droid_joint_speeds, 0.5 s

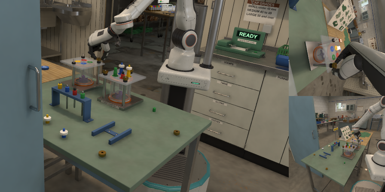R joints 49 6 129 -83 53 57, 226 -450 178, -51 -9 -86, 18 -98 0, 10, tips 21 45 176, 22 89 178, 10 64 89, -15 61 80, -31 59 72. Torso joints 540. Base. Camera 1745 92 611, -92 -16 -37, -21 97 11

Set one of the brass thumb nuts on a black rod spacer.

[0.00, 0.00, 0.00, 0.00, 0.00, -0.01, 0.85, -0.002, -0.033, 0.005, -0.003, 0.031, 0.006, 0.000, -0.004, 0.008, 0.001, -0.002, 0.008, 0.000, -0.003, 0.006, 0.000, 0.000, 0.000, 0.000]
